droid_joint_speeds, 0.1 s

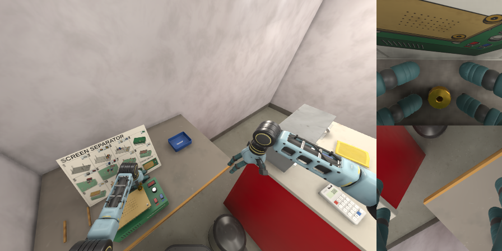R joints 47 61 -56 116 70 -94 -42, 418 -258 255, 0 0 -100, 0 100 0, 112, tips 19 -66 131, 19 66 131, -19 66 131, -19 -66 131. L joints 6 5 2 76 0 -73 124, 457 301 3, 14 10 -98, 58 -81 0, 33, tips 19 25 109, 19 -25 109, -19 -25 109, -19 25 110. Torso joints 921. Base. Head 0 43. Camera 136 -1 776, 73 0 -68, 0 -100 0

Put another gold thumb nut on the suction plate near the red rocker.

[0.00, 0.00, 0.00, 0.00, 0.00, 0.00, 0.00, 0.00, 0.000, 0.000, 0.000, 0.000, 0.000, 0.000, 0.000, 0.000, 0.000, 0.000, 0.000, 0.000, -0.02, -0.01, 0.00, -0.02, -0.01, 0.04, 0.01, 0.70, 0.000, 0.000, 0.000, 0.000, 0.000, 0.000, 0.000, 0.000, 0.000, 0.000, 0.000, 0.000, 0.000, 0.000, 0.000, 0.00, 0.00, 0.00]
